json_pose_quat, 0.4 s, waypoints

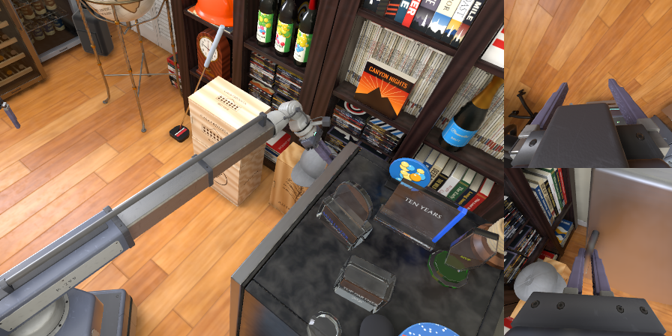R 496 -1009 734, -35 -65 -68, -87 48 0, 12. L 793 169 658, 0 0 -100, 0 -100 0, 80. Camera -228 -603 1697, 59 -11 -80, -10 -99 6
{"right": {"position": [0.496, -1.009, 0.734], "rotation": [0.346, 0.464, -0.789, 0.206], "gripper": 0.012}, "left": {"position": [0.793, 0.169, 0.658], "rotation": [0.001, -1.000, 0.000, 0.000], "gripper": 0.080}}

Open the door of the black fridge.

{"right": {"position": [0.518, -0.981, 0.734], "rotation": [0.348, 0.465, -0.788, 0.204], "gripper": 0.000}, "left": {"position": [0.793, 0.168, 0.658], "rotation": [0.000, -1.000, 0.000, 0.000]}}
